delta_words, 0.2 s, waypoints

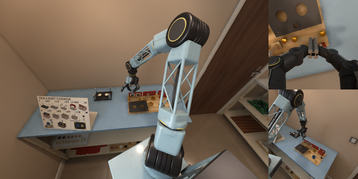R -18 699 703, -1 100 0, -97 -1 24, 14, tips 0 -21 176, 30 99 175, 0 17 178, -30 99 175. Base. Camera 1758, 0 70 71, 100 0 0

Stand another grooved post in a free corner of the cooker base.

R left 50 away 26 ccw 4 close 14t500512496i500500500m500483493r500500500 B500500500
